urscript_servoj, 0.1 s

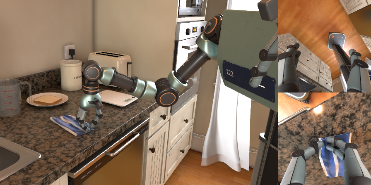R joints 24 20 88 19 -110 -24, 537 -362 926, 5 -1 -100, 92 40 4, 7, tips 0 -11 143, 12 13 145, -12 12 145. L joints 18 142 129 -37 77 -66, 314 327 1293, 0 0 -100, 0 -100 0, 126, tips 0 75 145, 12 -74 147, -12 -74 147. Torso joints 778. Camera 638 617 1404, -28 -91 -32, -96 28 5
servoj([0.4258, 0.3447, 1.5398, 0.3274, -1.9171, -0.4241]) # right
rq_move(242) # right
set_thumb([0.000, -0.011, 0.143]) # right
set_index([0.012, 0.013, 0.145]) # right
set_middle([-0.012, 0.012, 0.145]) # right
servoj([0.3219, 2.4775, 2.2574, -0.6441, 1.3408, -1.1597]) # left
rq_move(0) # left
set_thumb([0.000, 0.075, 0.145]) # left
set_index([0.012, -0.074, 0.147]) # left
set_middle([-0.012, -0.074, 0.147]) # left
set_torso([0.778])

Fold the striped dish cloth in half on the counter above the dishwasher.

servoj([0.4212, 0.3487, 1.5424, 0.3379, -1.9055, -0.4210]) # right
rq_move(249) # right
set_thumb([0.000, -0.010, 0.143]) # right
set_index([0.012, 0.011, 0.145]) # right
set_middle([-0.012, 0.009, 0.144]) # right
servoj([0.3227, 2.4791, 2.2576, -0.6425, 1.3407, -1.1604]) # left
